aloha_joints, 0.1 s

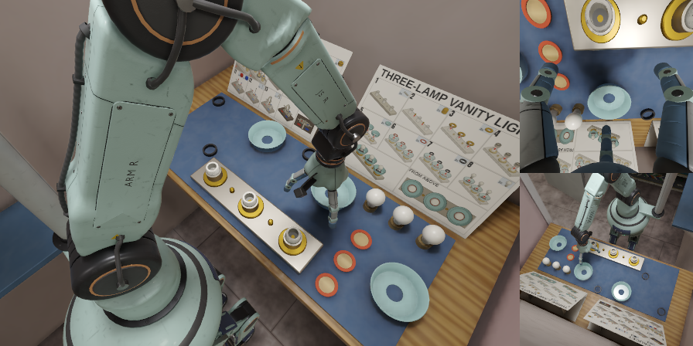R joints 19 19 120 3 35 -80, 375 -132 144, -1 0 -100, 53 85 -1, 142, tips 0 -82 147, 70 41 147, -71 41 146. Torso joints 291. Base. Camera 41 -279 743, 39 42 -82, 69 -72 -4
[0.326, 0.328, 2.102, 0.059, 0.610, -1.389, 1.00, 0.000, -0.082, 0.147, 0.070, 0.041, 0.147, -0.071, 0.041, 0.146, 0.291, 0.000, 0.000, 0.000]

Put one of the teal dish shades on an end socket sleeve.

[0.284, 0.429, 1.929, 0.060, 0.676, -1.360, 1.00, 0.000, -0.082, 0.147, 0.071, 0.041, 0.147, -0.071, 0.041, 0.146, 0.291, 0.000, 0.000, 0.000]
